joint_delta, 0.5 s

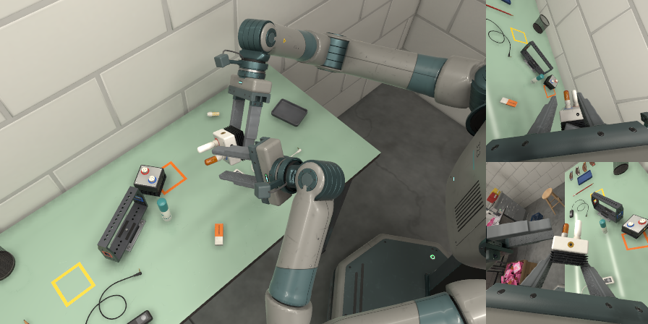R joints 71 28 -42 96 -85 90 29, 640 -38 255, 3 70 -72, 56 -61 -57, 70. L joints 68 23 -46 127 -143 99 120, 663 40 297, 79 -33 -51, 32 -48 82, 51. Torso joints 629. Base. Camera 508 538 1099, 12 -53 -84, -98 -19 -1

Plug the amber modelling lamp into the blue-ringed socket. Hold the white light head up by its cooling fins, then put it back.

R502507487395516560208490 L526542528525564512507500 B500500500
